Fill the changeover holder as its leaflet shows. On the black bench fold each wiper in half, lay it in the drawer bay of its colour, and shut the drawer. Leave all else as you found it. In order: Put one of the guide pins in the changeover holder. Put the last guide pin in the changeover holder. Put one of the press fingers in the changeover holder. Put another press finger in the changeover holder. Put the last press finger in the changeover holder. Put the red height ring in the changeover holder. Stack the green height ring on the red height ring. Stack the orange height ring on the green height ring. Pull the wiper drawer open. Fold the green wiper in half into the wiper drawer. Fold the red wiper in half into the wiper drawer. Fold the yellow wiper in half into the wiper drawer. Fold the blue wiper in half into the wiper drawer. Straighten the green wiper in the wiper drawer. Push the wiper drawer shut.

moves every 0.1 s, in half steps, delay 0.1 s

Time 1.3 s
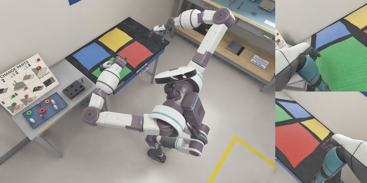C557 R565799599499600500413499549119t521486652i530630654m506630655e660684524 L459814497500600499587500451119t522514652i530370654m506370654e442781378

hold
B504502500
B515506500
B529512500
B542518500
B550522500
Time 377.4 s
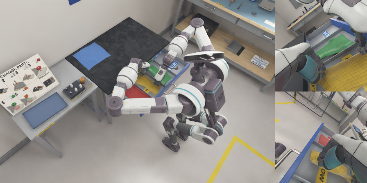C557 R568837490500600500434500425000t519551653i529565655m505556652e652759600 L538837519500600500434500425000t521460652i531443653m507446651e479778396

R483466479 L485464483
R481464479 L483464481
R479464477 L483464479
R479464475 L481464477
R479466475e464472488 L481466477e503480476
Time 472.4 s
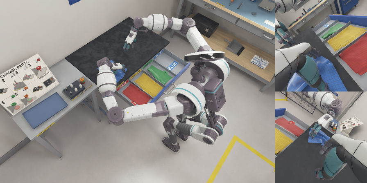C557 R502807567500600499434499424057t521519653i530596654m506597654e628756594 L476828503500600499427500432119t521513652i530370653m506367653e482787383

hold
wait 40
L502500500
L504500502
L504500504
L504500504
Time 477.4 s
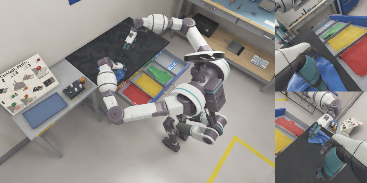C557 R502807567500600499434500424057t521519653i530596654m506597654e628756594 L478828504500600499427500432119t521514652i530370653m506369654e482787383

hold
L504500502
L504500502
L504500504
L502500504
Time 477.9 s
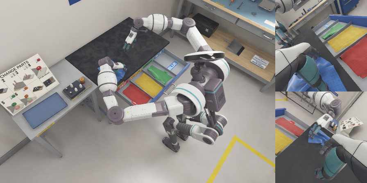C557 R502807567500600499434500424057t521519653i530596654m506597654e628756594 L479828505500600499427500432119t521514652i530370653m506369654e482787384

L502500504
L504500502
L504500502
L504500502
L502500504
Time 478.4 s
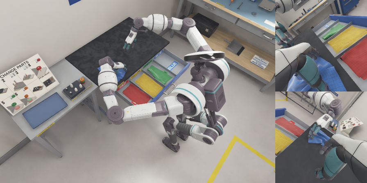C557 R502807567500600499434500424057t521519653i530596654m506597654e628756594 L479828506500600499427500432119t521514652i530370653m506369654e482788384

L502502504
L504500504
L504500502
L504500502
L504500502
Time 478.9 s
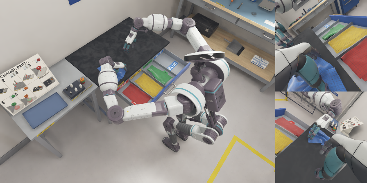C557 R502807567500600499434500424057t521519653i530596654m506597654e628756594 L480828507500600499427500432119t521514652i530370653m506369654e482788385

L504500504
L502500504
L502500504
L504500504
hold
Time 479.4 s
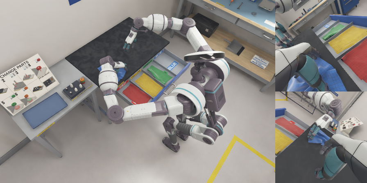C557 R502807567500600499434500424057t521519653i530596654m506597654e628756594 L481829508500600499427500432119t521514652i530370653m506369654e482788386

L504500502
L504500504
L504500504
L504500504
L504500502
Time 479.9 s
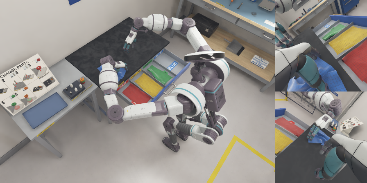C557 R502807567500600499434500424057t521519653i530596654m506597654e628756594 L482829509500600499427500432119t521514652i530370653m506369654e482788386

L504500502
L504500504
L504500504
L504500504
hold
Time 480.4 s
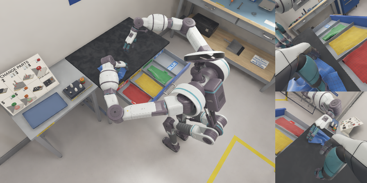C557 R502807567500600499434500424057t521519653i530596654m506597654e628756594 L483829509500600499427500432119t521514652i530370653m506369654e482788387

L502500502
hold
L502500500
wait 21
L500494500t500495501i500504501m500502500
L500488500t500491501i500508501m500506500
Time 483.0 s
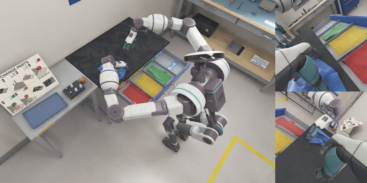C557 R502807567500600499434500424057t521519653i530596654m506597654e628756594 L483829510500600499427500432119t521514652i530370653m506369654e482789387

L500478500t500489501i500511501m500509500
L500472500t500489500i500511500m500511500
L498466502t500489500i500510500m500511500
L496464502t500489500i500510500m500511500
L488468503500500498500t500489500i500510500m500511500
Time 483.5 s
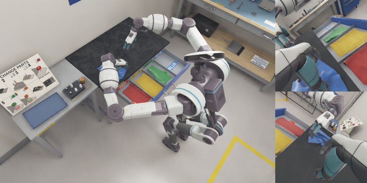C557 R502807567500600499434500424057t521519653i530596654m506597654e628756594 L483822510500600499427500432092t521497653i530387655m506383654e481787388

L480476505504500496500t500488500i500511500m500511500
L470486509506500494500t500488500i500511500m500511500
L462494510506500492500t500496500i500505500m500511500e500500510
L457500512506498492500t500498500i500505500m500505500
L457500512508498492500t500498500i500503500m500505500
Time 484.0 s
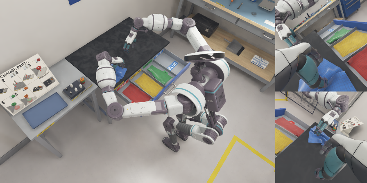C557 R502806567500600499434500424057t521519653i530596654m506597654e628756594 L476817512505600504427506432062t521483653i530400655m506400654e481786391

L457500512508498492500
L455498512508498492500i500502500m500501500
L457500512508500492500t501489499i500508499m500504500
L459500512508500492500t500501500i500501500m499500500
L457500512508498494500t500501500i500499500e499502520
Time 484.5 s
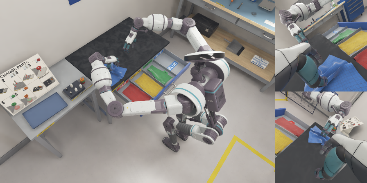C557 R502807567500600500434500424057t521519653i530596654m506597654e628756594 L465817516513599511429517432051t522477653i530407654m506404654e481788395

L457500512508498494500m500499500e499500522
L457500512508498492500e499502526
L457500512508498492500
L458502510508500492500
L461502512506500492500
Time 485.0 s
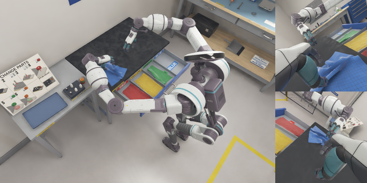C557 R502807567500600499434500424057t521519653i530596654m506597654e628756594 L454816519520596519431527433056t521480653i530404655m506404654e481789402

L467510511504498496500
L476520509504498498500
L484528505
L492530504
L498524504
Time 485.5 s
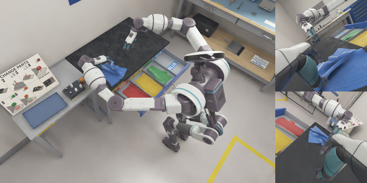C557 R502807567500600499434500424057t521519653i530596654m506597654e628756594 L448821522523595523433532433056t521480653i530404655m506404654e482791409

L498516502
hold
L500502500
hold
hold
hold
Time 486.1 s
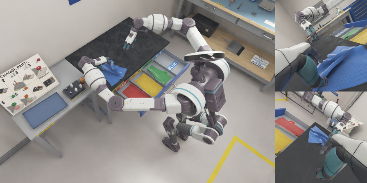C557 R502807567500600499434499424057t521519653i530596654m506597654e628756594 L448824522523595523433532433056t521480653i530404655m506404654e482793410

L498502500
hold
L500504498
L500506498
L498508498
L498508498
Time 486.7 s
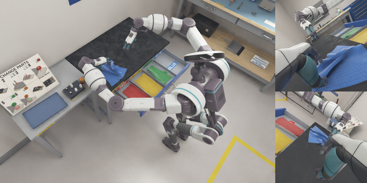C557 R502807567500600499434499424057t521519653i530596654m506597654e628756594 L447825522523595523433532433056t521480653i530404655m506404654e482793409

L500508498500500498500e500498498
L500508498
L500500500
hold
hold
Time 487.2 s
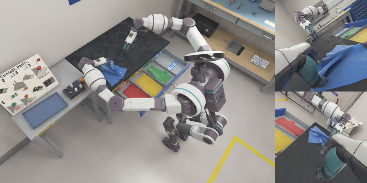C557 R502807567500600499434500424057t521519653i530596654m506597654e628756594 L447826521523595523433532433055t521480653i530404655m506404654e482793409

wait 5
L500502500
L500504500
hold
L498504500
L496504498
L494504496t500501501
L492504492
L490504490t499504501
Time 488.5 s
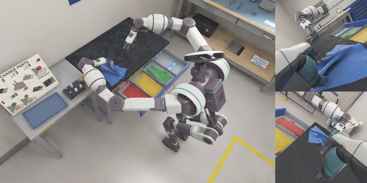C557 R502807567500600499434499425057t521519653i530596654m506597654e628756594 L446826521523595523433533433053t522477653i530404655m506404654e482793410

L489504485
L487504485t499506500
L485504485t499507500
L485504485t499508500
L485504485t499508500
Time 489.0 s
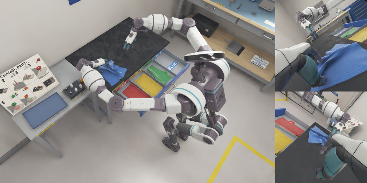C557 R502806567500600499434499425057t521519653i530596654m506597654e628756594 L444826518523594523433533433053t521477653i530404655m506404654e482793409

L487504485t500509500
L487504485
L485504485t500509500
L485504485
L485504485t500508501
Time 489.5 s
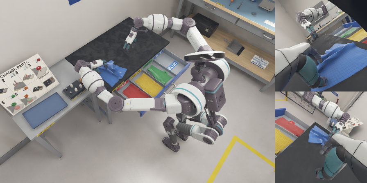C557 R502806567500600499434499425057t521519653i530596654m506597654e628756594 L440826514523595523433533433055t521480653i530404655m506404654e482793408

L485504485
L487504485
L489504487
L490504490
L492504492
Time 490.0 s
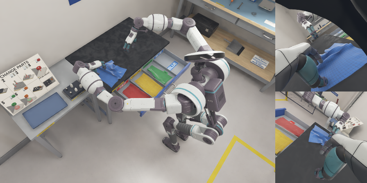C557 R502806567500600499434499424057t521519653i530596654m506597654e628756594 L437825511523595523433533433056t521481653i530404655m506404654e482792408

hold
hold
hold
R504502494 L498500498
R511504486 L498492498
R515504483 L498486500t500505500
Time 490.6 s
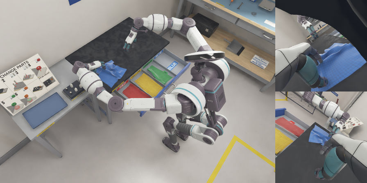C557 R502807566500600499434499424057t521519653i530596654m506597654e629756594 L437825510523595523433533433058t521482654i530404655m506404654e482792408

R515502483 L500482500t500500499
R515502483 L500482500t500495499
R515504479 L500482500t500494500
R513506477 L500482500
R513506475e508492502 L500482500
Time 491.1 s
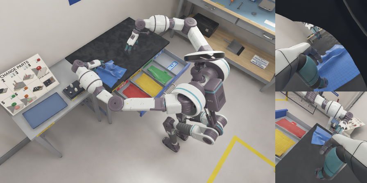C557 R506807562500600500434500425057t521519653i530596654m506597654e632756595 L436821510523595523433533433058t521483653i530404655m506404654e481790408

R513504473 L500484500t500499500
R511504470 L500486502
R507504468 L502490504500500502500
R503506468500500500500 L504496508498500504500
R500508466 L507498518494498510500
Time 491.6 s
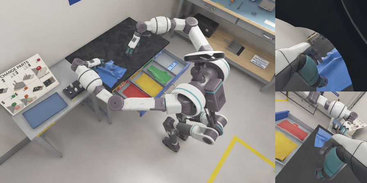C557 R509809554500600500434500425057t521519653i530596654m506597654e634755596 L437817511523595523433532433056t521480653i530404655m506404654e481789408

R494508464 L513496529489498514500
R484506461498500502500e480498493 L520496541485498519500e497476512
R476506461496500504500e478502493 L524498553483496525500
R466506456492500508500e476514493 L527496561479496529500
R460508448488500509500e474526493 L531500565477496531500
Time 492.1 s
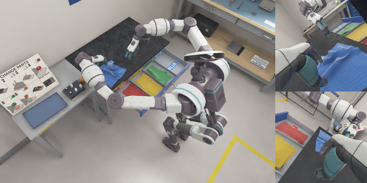C557 R506810544499600499434498425057t521519653i530596654m506597654e631755595 L440817519509599513431515429056t521480653i530404655m506404654e481785411

R454506446485500513500e468532491 L531496569479496533500
R451510442483500515500e470538491 L531500567479496533500
R450508444483500515500e474540491 L527498561481496529500
R452508448483500515500e472544489 L526500553483498525500
R456508456485500515500e474544489 L520500541487498519500
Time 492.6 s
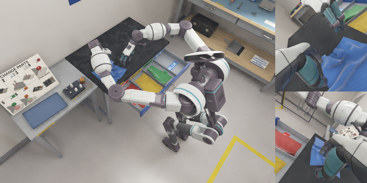C557 R494812530488598486435482426057t521519653i530596654m506597654e622763592 L446817535481598492434481427056t521480653i530404655m506404654e481776424

R462510462487500513500e476538489 L515500533491498514500
R471512469490502510500 L509502518496498508500
R477510477494502506500 L506504510
R485512485496500504500 L504506504
R488512491 L502510504
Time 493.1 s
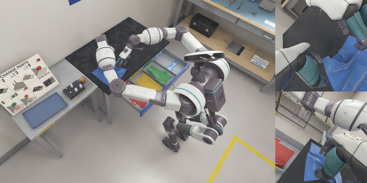C557 R484815520479595476437469429057t521519653i530596654m506597654e617772589 L449817542470594484438469428056t521480653i530404655m506404654e483773431

R494516498 L502512504
R494516498 L502514502
R496516496 L502514502
R496516496 L502514500
R496518498 L502514500
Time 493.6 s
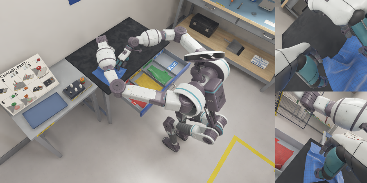C557 R482819518479594475438467429057t521519653i530596654m506597654e615775588 L450820543470594485438469428056t521480653i530404655m506404654e483775432

R496518498 L500512500
R498516498e496502498 L500512500
R500514500 L500510500
hold
R500504500 L500502500
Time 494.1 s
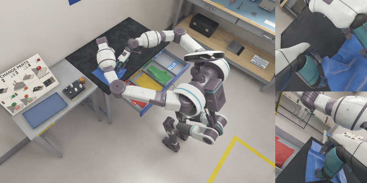C557 R481823518478594475438467429057t521519653i530596654m506597654e614777588 L450823543470594485438469428056t521480653i530404655m506404654e483776431

hold
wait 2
R500502500 L500502500
R500504500 L500504498
R500506500 L500506498
R500506500 L500506498
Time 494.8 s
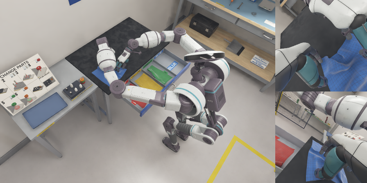C557 R481824518478594475438467429057t521519653i530596654m506597654e614778588 L450824542470594485438469428056t521480653i530404655m506404654e483777431

R500508498 L502508498
R500510498 L502508496
R500510498 L502508496
R498508500 L500508498500502498500
R498506500502500498500
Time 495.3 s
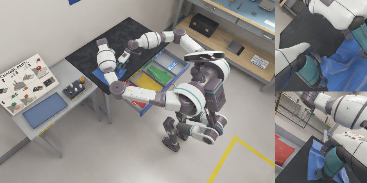C557 R481826518478594475438467429057t521519653i530596654m506597654e614779588 L450826542470594485438469428056t521480653i529404654m506404654e483778430

R500500500500500500500 L500500500500500500500
L498498500
Li501499500
hold
hold
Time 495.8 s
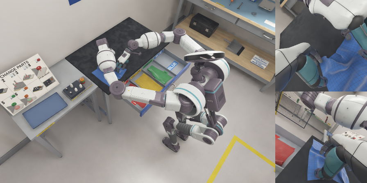C557 R481826518478594475438467429057t522519653i530596654m506597654e614779588 L450826542471595485437470428056t521480653i530404654m506404654e483778430

hold
L500502500
R498502500 L500502500498500500500
R498504500 L500504500
R498506500
R498508500 L498504500
hold
R498506500500500500500 Li499499501
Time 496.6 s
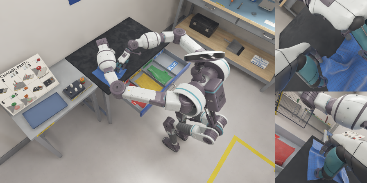C557 R481826518479595476438468429057t522520653i530596654m506597654e614779587 L450826542471594485437469428056t521480653i530405654m506404654e483778431

hold
R500506500500500500500t499499500 L498506500
R502506500 L498506502
R506506498 L500506506i500498500
R510506498 L500506508
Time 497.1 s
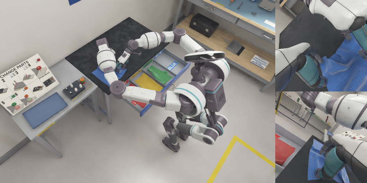C557 R482826517479595476438468429056t521520653i530596654m506597654e614779587 L451826542471595485437469429055t521480653i529405655m506404654e483778431

R512506501 L501504512
R516506499t502497501 L503504514i500495500
R518506499t503496501 L505506514
R518508499t503495501 L507506514i500494500
R518508499t504494501 L507506516i500493500
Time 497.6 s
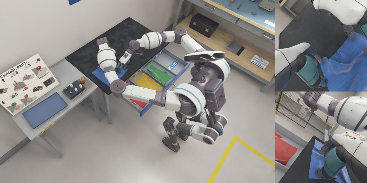C557 R485826517479595476438468429054t519523653i530596654m506597654e616779589 L451826544471594484437469429054t521480653i530408654m506404654e483778433

R518510499t504493501 L507506516i500492501
R518510501t505492501 L505506516i500491501
R520510501 L505506516i500490501
R520510501t506490501 L507508516i500490501
R520510501 L507508518i500489501
